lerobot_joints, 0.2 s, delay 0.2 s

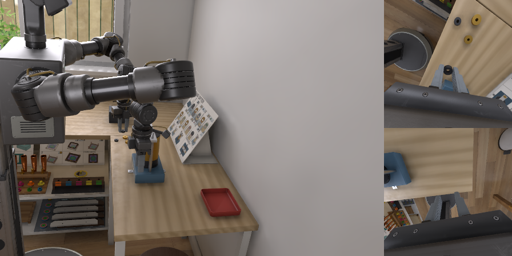R joints 108 25 -114 135 -67 0 16, 380 -181 961, 0 0 -100, 1 -100 0, 32. L joints 97 47 -119 129 -68 -11 88, 392 309 882, 0 0 -100, 99 17 1, 21. Torso joints 755. Base. Camera 162 -1164 1556, 35 85 -39, 94 -32 13
{"right_j1.pos": 108.1, "right_j2.pos": 24.8, "right_j3.pos": -114.4, "right_j4.pos": 135.2, "right_j5.pos": -66.9, "right_j6.pos": 0.3, "right_j7.pos": 16.4, "right_grip.pos": 29, "left_j1.pos": 96.9, "left_j2.pos": 47.2, "left_j3.pos": -119.3, "left_j4.pos": 128.6, "left_j5.pos": -67.9, "left_j6.pos": -11.3, "left_j7.pos": 87.6, "left_grip.pos": 19, "t1.pos": 754.7, "forward.pos": 0.0, "left.pos": 0.0, "turn_left.pos": 0.0}

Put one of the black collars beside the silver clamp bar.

{"right_j1.pos": 108.3, "right_j2.pos": 25.0, "right_j3.pos": -114.4, "right_j4.pos": 135.4, "right_j5.pos": -66.9, "right_j6.pos": 0.4, "right_j7.pos": 16.4, "right_grip.pos": 29, "left_j1.pos": 105.5, "left_j2.pos": 35.0, "left_j3.pos": -113.9, "left_j4.pos": 130.8, "left_j5.pos": -70.6, "left_j6.pos": 0.0, "left_j7.pos": 101.3, "left_grip.pos": 10, "t1.pos": 753.8, "forward.pos": -0.1, "left.pos": 0.0, "turn_left.pos": 0.0}
